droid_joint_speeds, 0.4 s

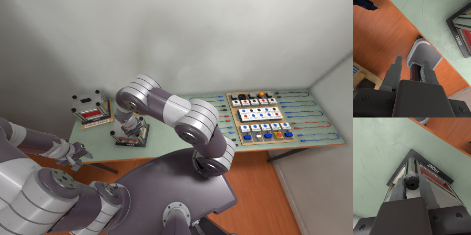R joints -39 33 40 78 1 29 -161, 376 68 148, -1 0 -100, -33 95 0, 29. L joints 28 10 37 115 1 17 -14, 314 324 217, 1 0 -100, 25 -97 0, 39. Torso joints 826. Base. Camera 3 -24 885, 45 -20 -87, -39 -92 0

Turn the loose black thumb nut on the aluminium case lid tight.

[0.02, 0.01, -0.02, 0.02, 0.04, 0.00, 2.18, 0.84, 0.00, 0.00, 0.00, 0.00, 0.00, 0.00, 0.00, 0.58, 0.000, 0.000, 0.000, 0.000]
